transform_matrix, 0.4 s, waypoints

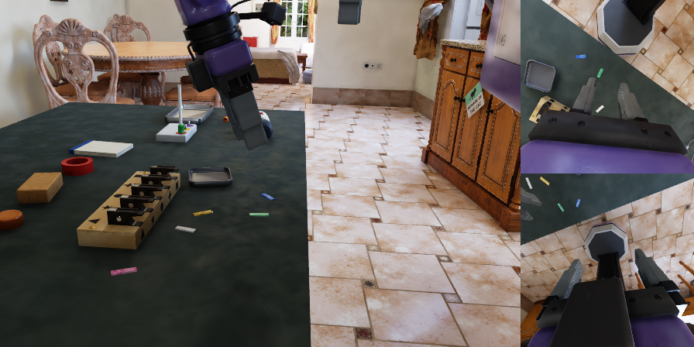R 353 -63 281, 0 0 -100, 0 -100 0, 94. L 465 123 130, -29 -17 -94, -53 85 1, 40. Camera 318 694 284, 21 -92 -34, -97 -23 2
right matrix: 1.000 0.001 0.000 0.353 0.001 -1.000 -0.001 -0.063 0.000 0.001 -1.000 0.281; gripper: 0.094
left matrix: -0.797 -0.528 -0.293 0.465 -0.501 0.849 -0.169 0.123 0.338 0.012 -0.941 0.130; gripper: 0.040

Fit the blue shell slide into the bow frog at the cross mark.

right matrix: 1.000 0.001 0.000 0.353 0.001 -1.000 0.000 -0.062 0.000 0.000 -1.000 0.281
left matrix: -0.578 -0.744 -0.335 0.453 -0.645 0.668 -0.372 0.024 0.501 0.001 -0.865 0.032
